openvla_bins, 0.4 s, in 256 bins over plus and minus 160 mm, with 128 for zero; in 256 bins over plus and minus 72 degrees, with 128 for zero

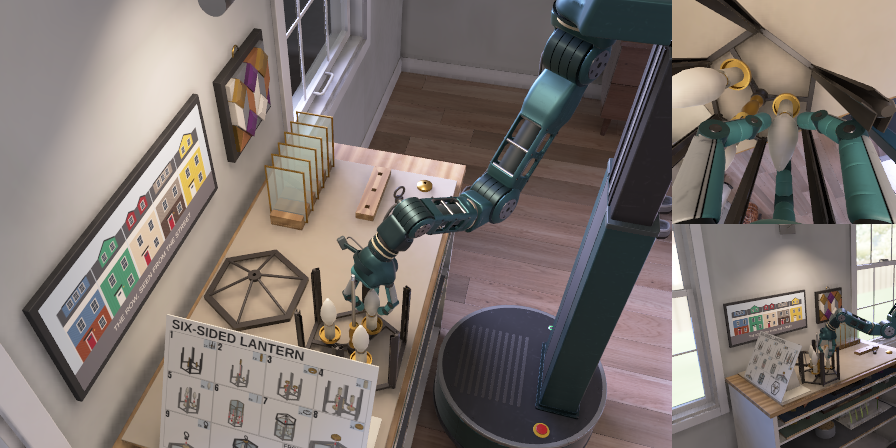R 78 169 1437, -2 73 69, 96 -19 22, 35, tips 0 -25 152, 22 13 152, -23 13 153. Base. Camera 2116, -3 -70 -71

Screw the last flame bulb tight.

128 128 128 128 130 129 30 128 131 129 125 126 128 128 128 128 128 128 128
